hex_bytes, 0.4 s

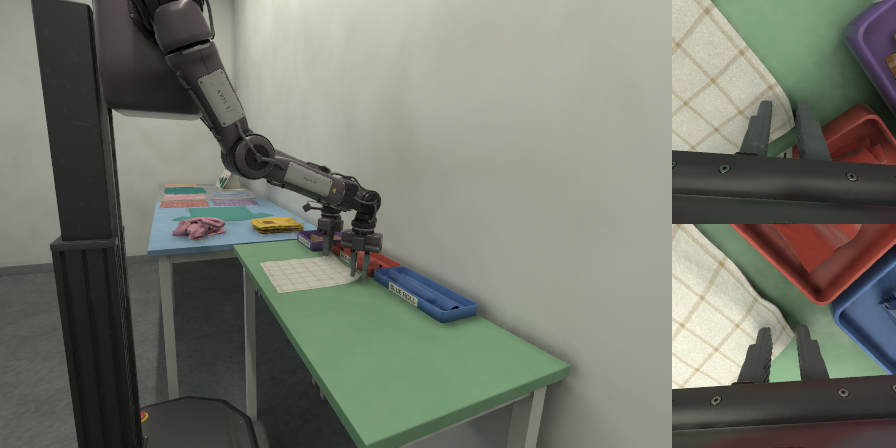R 77 342 942, -5 100 -2, 95 4 -30, 22. L -18 341 1148, -5 100 -2, 34 4 94, 22. Base. Camera 365, 1 21 98, 100 -3 0

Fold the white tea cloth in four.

80181480B800800800CD080981880D7EF7F77FFCD6800800800
